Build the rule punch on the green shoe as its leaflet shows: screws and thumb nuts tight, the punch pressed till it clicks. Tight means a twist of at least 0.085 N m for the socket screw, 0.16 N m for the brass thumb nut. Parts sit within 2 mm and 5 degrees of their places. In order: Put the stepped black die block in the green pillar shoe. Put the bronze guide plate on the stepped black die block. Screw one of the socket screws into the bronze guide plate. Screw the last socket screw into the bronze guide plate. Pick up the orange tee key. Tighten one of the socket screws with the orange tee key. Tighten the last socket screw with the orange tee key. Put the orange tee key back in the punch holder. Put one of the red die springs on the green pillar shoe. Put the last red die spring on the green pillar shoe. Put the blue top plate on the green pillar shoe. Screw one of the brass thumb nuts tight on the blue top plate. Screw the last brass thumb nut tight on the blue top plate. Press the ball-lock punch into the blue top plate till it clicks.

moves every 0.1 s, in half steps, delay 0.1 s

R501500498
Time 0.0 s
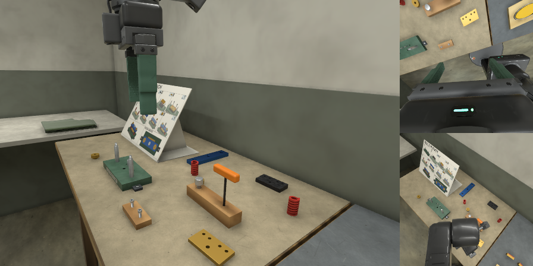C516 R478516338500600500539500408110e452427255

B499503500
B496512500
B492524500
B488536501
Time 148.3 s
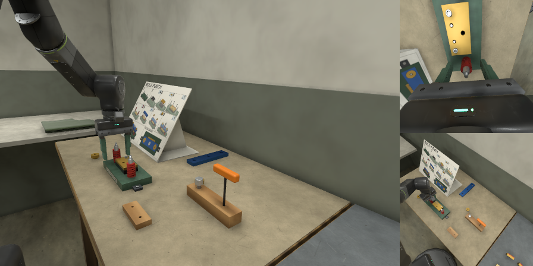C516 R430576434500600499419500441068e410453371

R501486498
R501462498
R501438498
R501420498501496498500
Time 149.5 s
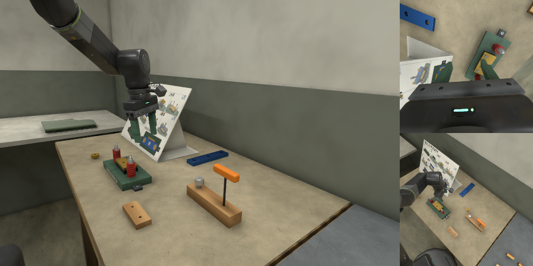C516 R461557429510599507461510408068e421445358

R616516538499426477500
R609516554497426476500
R603518567497432476500
R596520575496438478500
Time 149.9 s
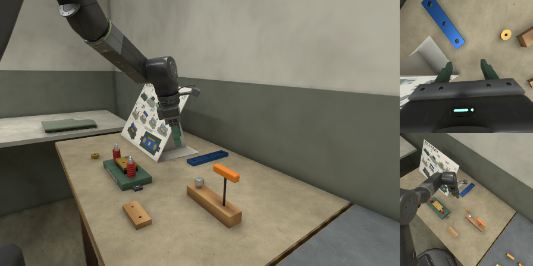C516 R489562438520597515524510403068e435455367

R585528571495448479500
R570542560496458482500
R547548543499470486500
R523544521500482491500
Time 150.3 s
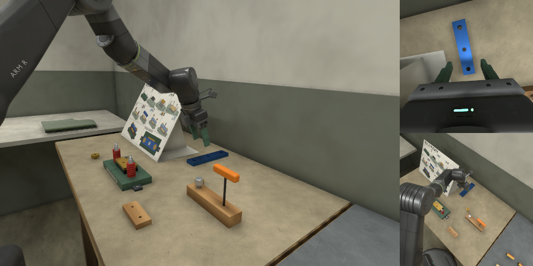C516 R505568451526594520555503416068e441466376

R503528506500492496500
R497512501
hold
hold
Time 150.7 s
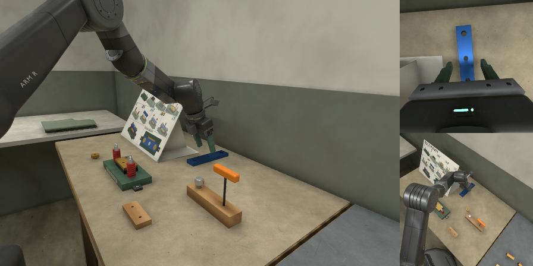C516 R508575455528593522562500421068e444471379

R499498497
R499510497
R498530499
R498542499
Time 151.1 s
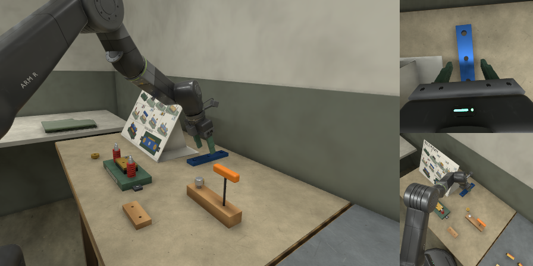C516 R508577455528593522561500421068e444472379

R498540499
R499528497
R499512497
hold
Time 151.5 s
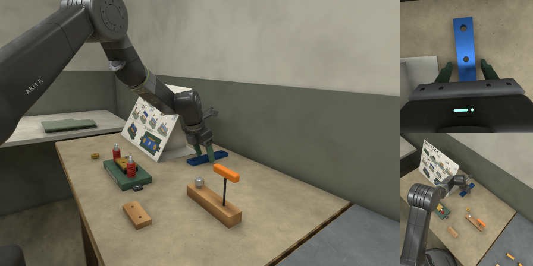C516 R508585455528593522561500421068e445476382

hold
R499498497500500500460
R499498497500500500460
R499498497500500500460
R498496499500500500460
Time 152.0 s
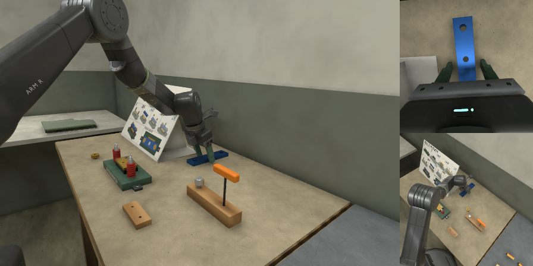C516 R508585455528593522561500421044e445476382

R498496499500500500460
R499496497500500500490
R499494497500498500490
R497476494500494500490
R490454485499488502500
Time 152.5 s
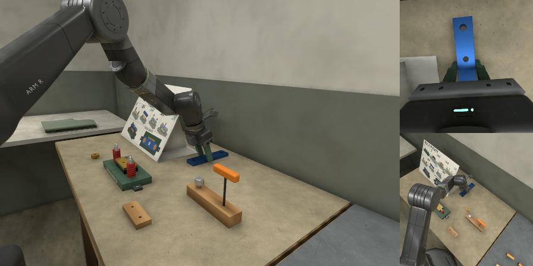C516 R508585455528594522562500421042e445476382

R477440463496478503500
R462438439494466503500
R450444421492454502500
R441452411491446504500
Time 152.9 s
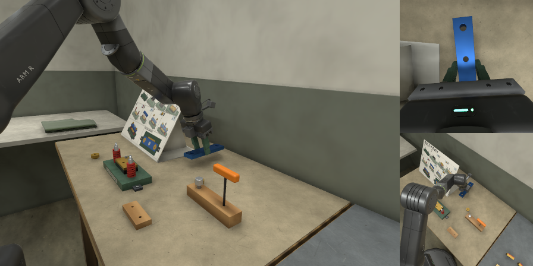C516 R503574448523595523574499433042e443465375

R433458409493438505500
R425460412494432506500
R409460424497428505500
R399458439500428504500
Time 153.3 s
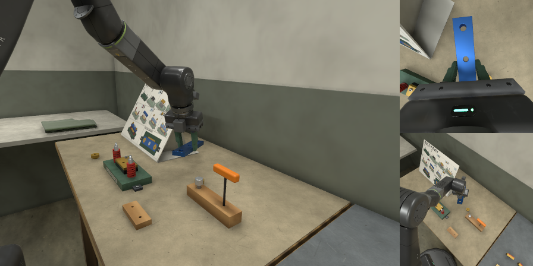C516 R489565429509596526596499472042e437450360

R389458456504428505500
R384460471506430506500
R382466487507436504500
R384474492510444503500
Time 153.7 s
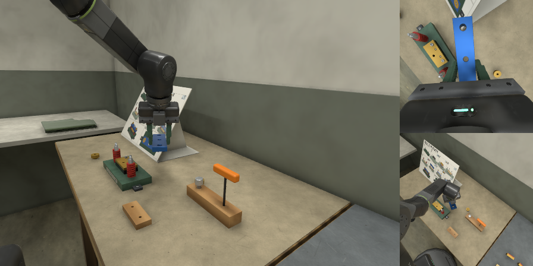C516 R467557419492596528597502524042e428440347

R395494496510454503500
R413514496508466502500
R449528498504480500500
R481530497502490501500
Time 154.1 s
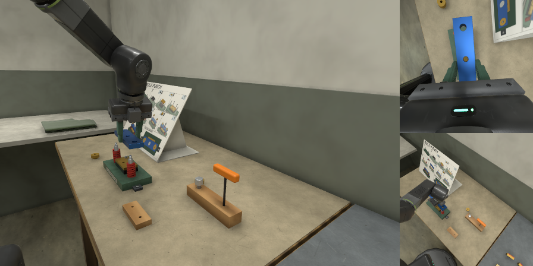C516 R445556418481594529583500555042e421437343

R496520498
R499506497502498501500
hold
hold
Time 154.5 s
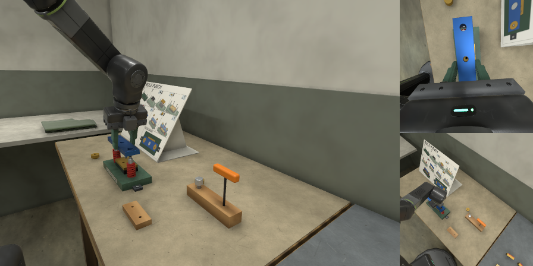C516 R442561418479593528580500560042e421438346

R499508497
R499518497
R499524497
R501522498
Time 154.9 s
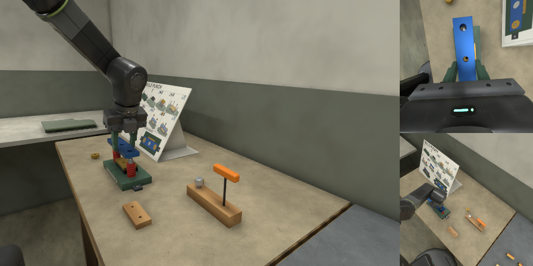C516 R442563418479593528580500560042e422439348

R501518498
R499516497
R499508497
hold
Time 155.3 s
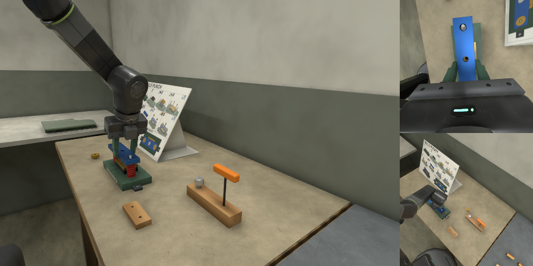C516 R442568418479593529580500560042e423441351

hold
R499500497500500500514
R499500497500500500510
hold
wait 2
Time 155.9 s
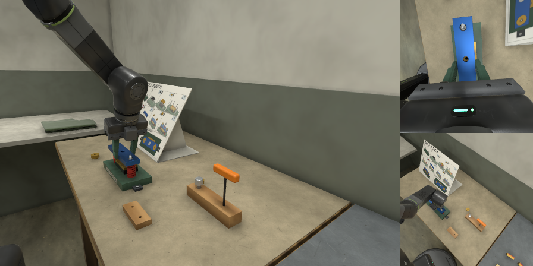C516 R442568418479593529580500559046e423441351

hold
R501494498
R498474499500498500500
R494456503499494497500
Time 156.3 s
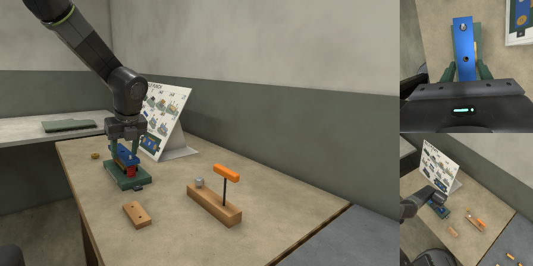C516 R442567418479593528580500560052e423441351

R472452523500480491500
R449462545500464484500
R430480562497446476500
R422500569495434472500
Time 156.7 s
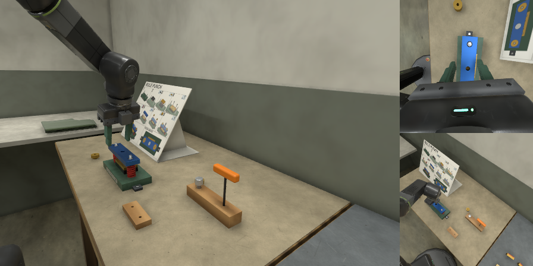C516 R435558425482595524567494574052e418438348

R417512574492426473500
R417518574491420475500
R419524570489420478500
R423532567490426481500
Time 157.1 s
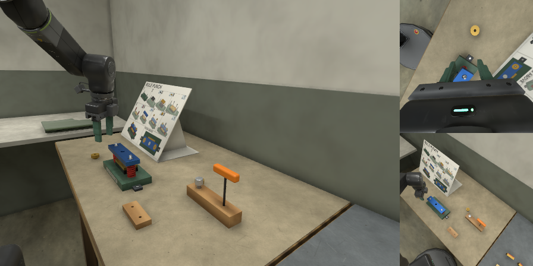C516 R417562441492599510514491599052e407445361

R432542559490440485500
R445548548491454491500
R470546527496472495500
R490538510498486499500
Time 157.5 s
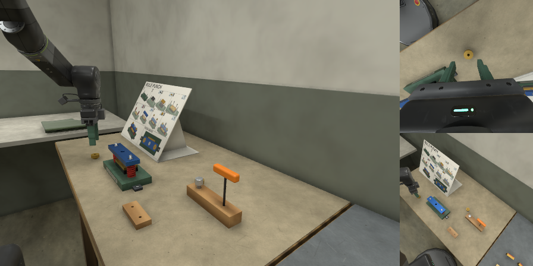C516 R403571452500600500473500596052e397457375

R497520501
R499506497500498500500
hold
R501498498
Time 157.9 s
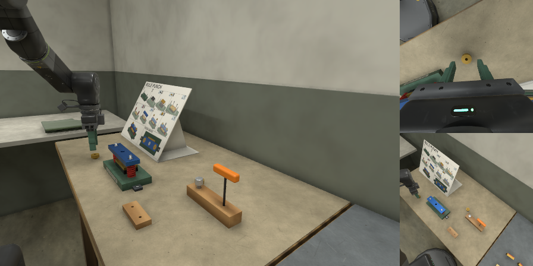C516 R403575453500600500468500595052e396461379

R501502498
R501520498
R501538498
R500542500
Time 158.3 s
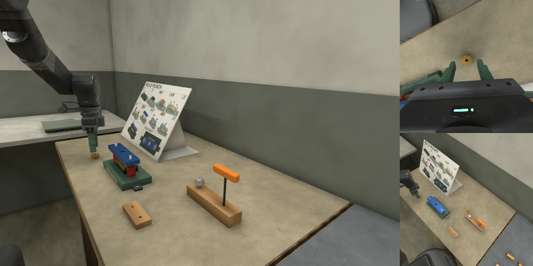C516 R403579453500600500469500595052e396463380

R501536498
R501520498
hold
hold
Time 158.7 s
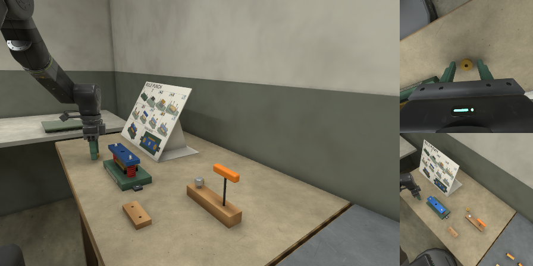C516 R403584453500600500469500595052e395465383

hold
R501498498500500500460
R501498498500500500460
R501498498500500500460
hold
R498498499500500500461
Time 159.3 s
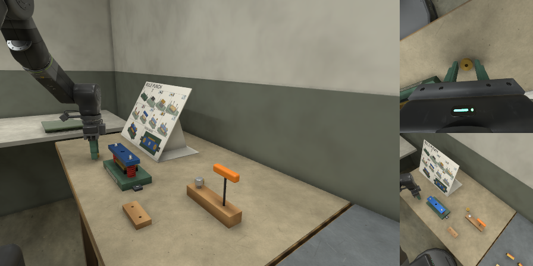C516 R403584453500600500469500595029e395465383

hold
R502488496502498501500
R506470494502492501500
R517450486500480500500
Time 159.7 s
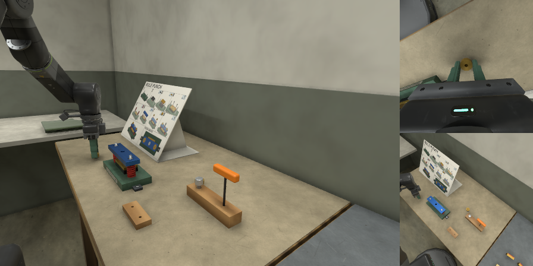C516 R403583453500600500467500595029e395465382

R532438474500464500500
R549432463500448500500
R560430455500434500500
R567432452498428499500
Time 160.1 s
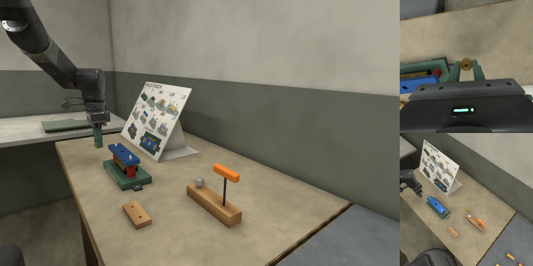C516 R411570447500600500440500580029e399457375

R570436449499428497500
R568450450500436500500
R564470453500450500500
R548494465500466500500
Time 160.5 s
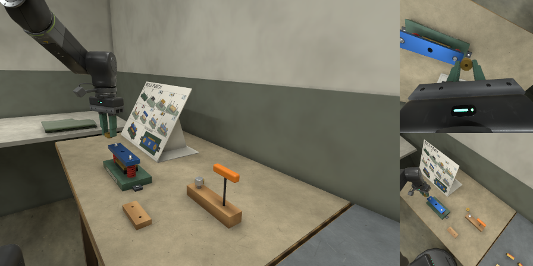C516 R426558437500600500409500542029e407447364

R523514483500482500500
R506520494
hold
hold
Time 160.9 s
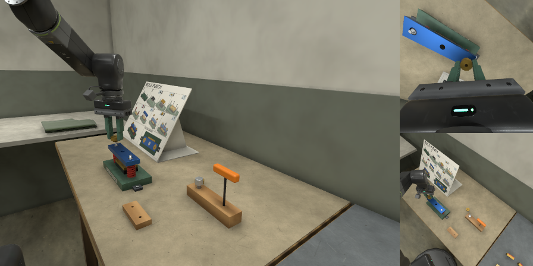C516 R430561434500600500405500531029e410446362

hold
R499502497
R501506498
R501508498
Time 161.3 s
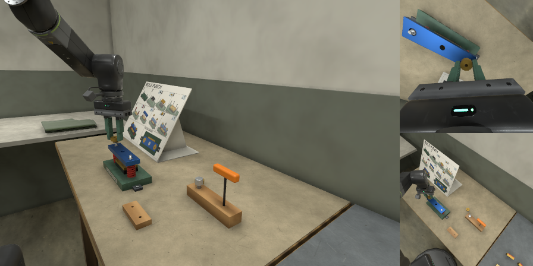C516 R430561434500600500405500531029e410446363

R501506498
R499506497
R499506497
hold
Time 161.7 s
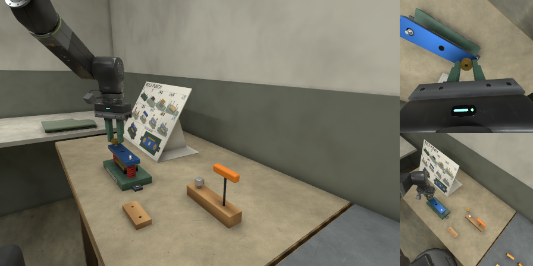C516 R431563434500600500405500531029e410447363

hold
R499502497498550499500
R499502497500600500500
R499502497500620500500
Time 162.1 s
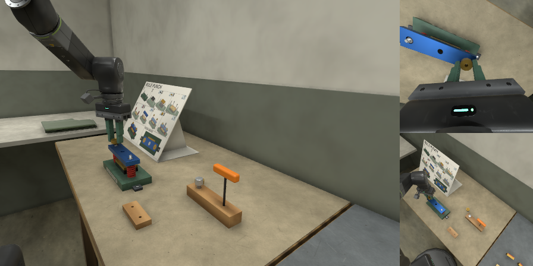C516 R431563434500600500422500562029e410447364

R499502497500620500500
R499502497500622500500
R499502497500622500500
R499502497500622500500
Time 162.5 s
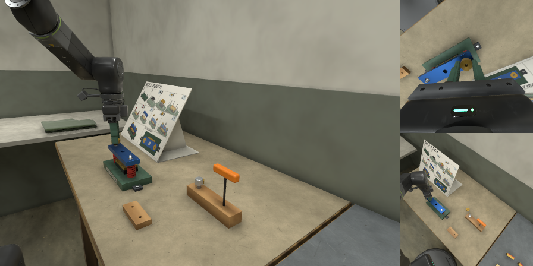C516 R431563434500600500488500599029e410447364

R499502497499622502500
R499502497500622500500
R499502497500622500500
R499502497500622500500
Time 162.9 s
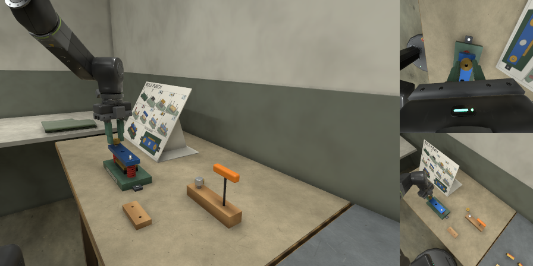C516 R431563434501600500570500572029e410447364

R499502497502622501500
R499502497502622501500
R501502498500622500500
R501502498500622500500
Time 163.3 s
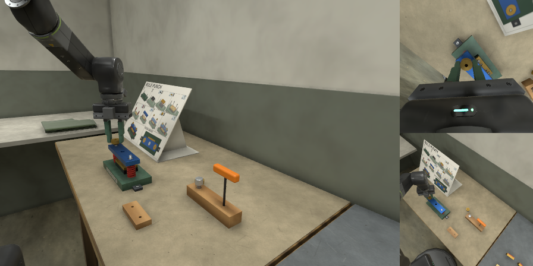C516 R431563434500600500600500490029e410447364

R501502498500622500500
R501502498500622500500
R501502498500622500500
R501502498500622500500
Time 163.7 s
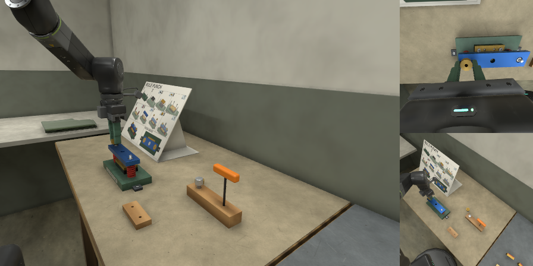C516 R431563434500600500545500411029e410447364

R501502498502622501500
R501502498500622500500
R501502498500622500500
R501502498500622500500
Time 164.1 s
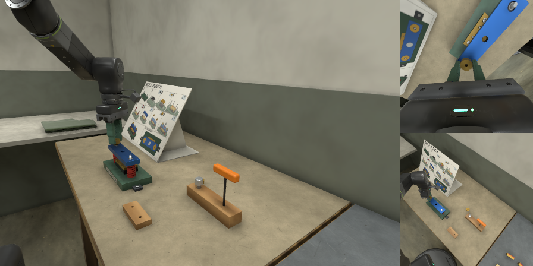C516 R431563434500600500469500405029e410447364

R501502498500622500500
R499502497501622498500
R499502497500614500500
R500502496500574500500
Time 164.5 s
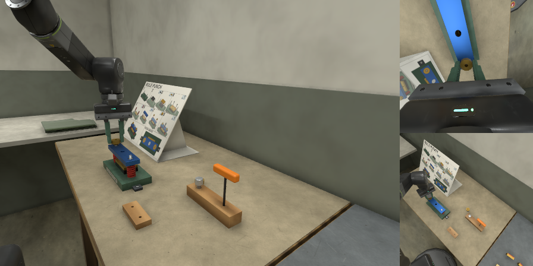C516 R431563434500600500403500474029e410447364

hold
R500502496500506500500
hold
hold
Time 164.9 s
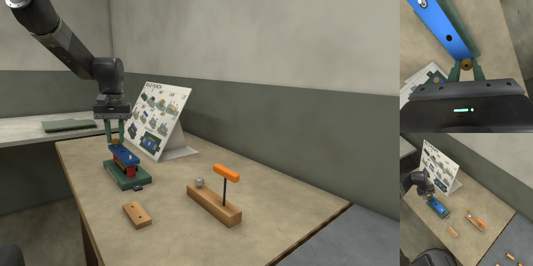C516 R431563434500600500401500486029e410447364

R499502497500500500514
R499502497500500500512
hold
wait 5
R501498498500492500500
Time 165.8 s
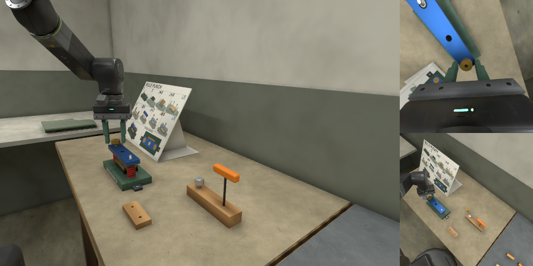C516 R430564434500600500401500486041e410447364

R501498498500452500500
R501498498500408500500
R499498497500386500500
R499498497500384500500
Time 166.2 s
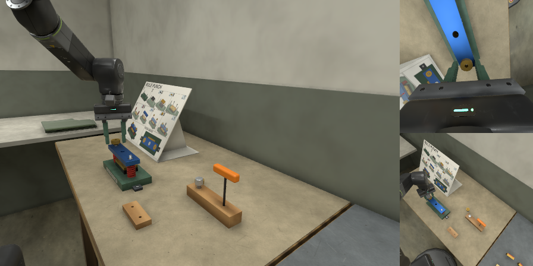C516 R431563434500600500417500444041e410447364

R499498497500384500500
R501498498500382500500
R501498498500382500500
R501498498500382500500
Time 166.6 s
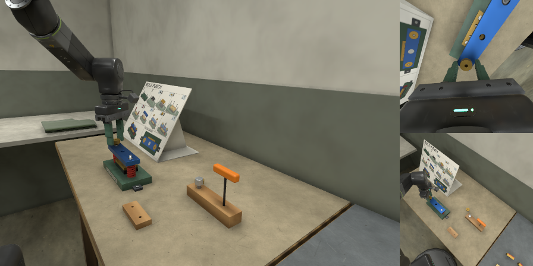C516 R431563434500600500479500402041e410447364

R499498497500382500500
R499498497500384500500
R499498497500384500500
R501498498500382500500
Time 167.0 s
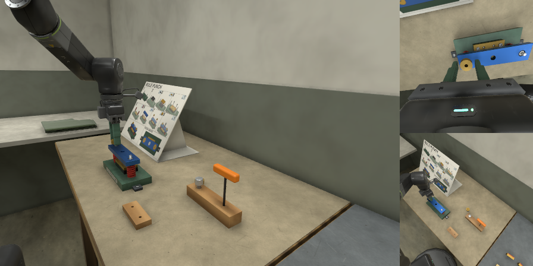C516 R431563434500600500561500421041e410447364

R501498498500382500500
R501498498500384500500
R499500497500384500500
R499500497500382500500
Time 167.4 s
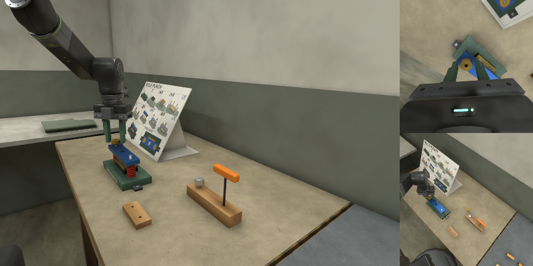C516 R431563434500600500600500496041e410447364

R499498497500382500500
R501498498500384500500
R501498498500384500500
R499500497501382498500
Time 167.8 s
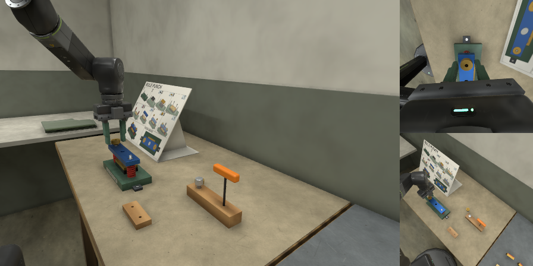C516 R431563434500600500567500574041e410447364

R499498497501382498500
R499498497500382500500
R500498500500384500500
R501500498500392500500
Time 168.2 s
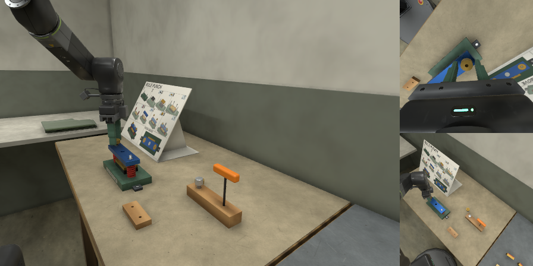C516 R431563434500600500476500597041e410447364

R499498497500430500500
hold
hold
R501500498
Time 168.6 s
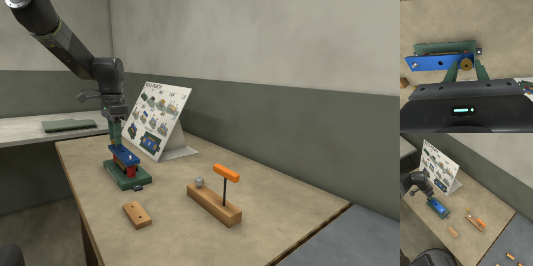C516 R430563434500600500439500579041e410447364

hold
hold
R499498497500500500460
hold
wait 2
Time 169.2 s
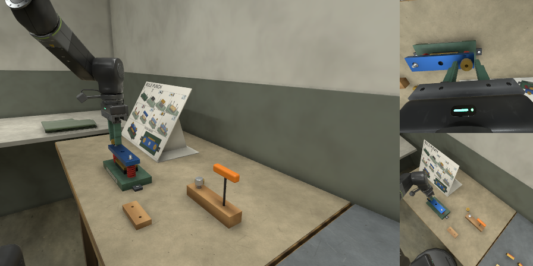C516 R431563434500600500439500579041e410447364

hold
hold
R501498498500526500500
R501498498500572500500
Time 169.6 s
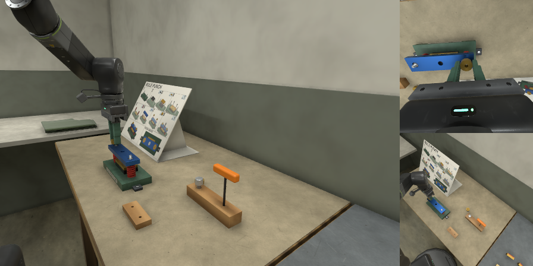C516 R430563434500600500445500583029e410447364

R501498498500606500500
R501498498500616500500
R501498498500616500500
R501498498500618500500
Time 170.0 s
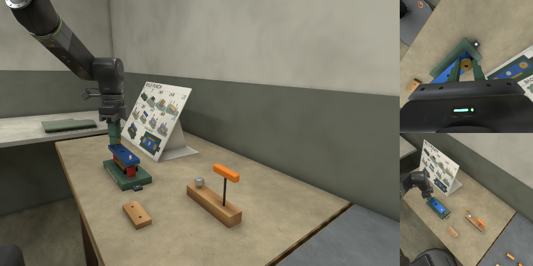C516 R430563434500600500523500597029e410447364

R501498498500618500500
R501498498500618500500
R499498497500618500500
R500498496500618500500
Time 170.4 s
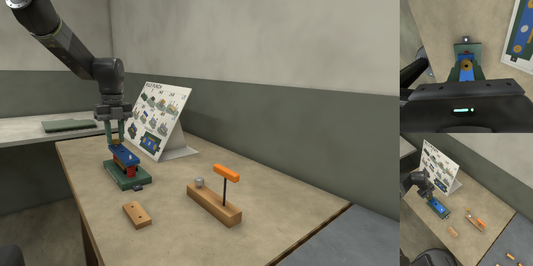C516 R431563434500600500584500554029e410447364

R500498496500616500500
R500498496500616500500
R499498497500618500500
R499498497500618500500
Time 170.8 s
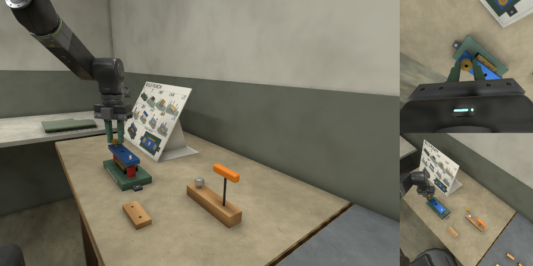C516 R431563434500600500596500471029e410447364

R499498497500618500500
R499498497500618500500
R499498497500618500500
R499498497500618500500
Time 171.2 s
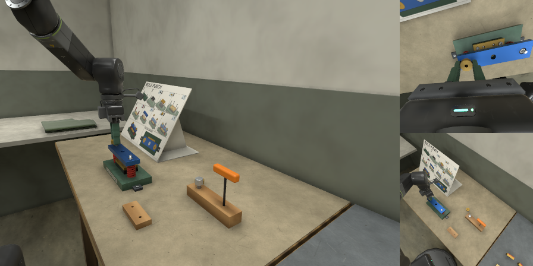C516 R431563434500600500539500408029e410447364

R499498497500618500500
R499498497500616500500
R499498497500616500500
R499498497500618500500
